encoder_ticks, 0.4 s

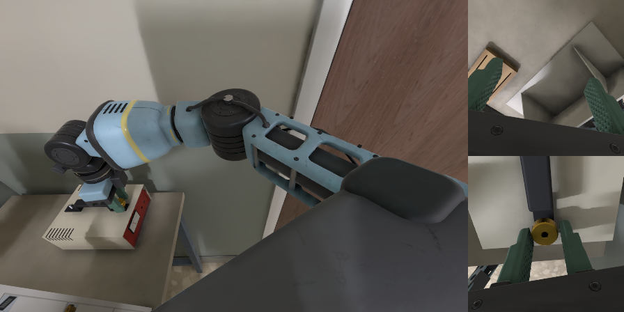R joints 104 -7 -101 57 96 -81 -4, 514 80 117, 0 0 -100, 93 -38 0, 30. L joints 128 79 -87 123 109 -109 48, 328 381 322, 0 0 -100, 0 -100 0, 90. Torso joints 489. Base. Camera 121 -42 565, 61 -36 -70, -51 -86 0
3229,1963,900,2694,3136,1131,2001,30,3503,2947,1061,3447,3286,806,2589,90,489,0,0,2048

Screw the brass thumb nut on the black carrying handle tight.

3228,1958,905,2682,3129,1126,1488,0,3505,2947,1062,3447,3287,805,2589,90,488,0,0,2048
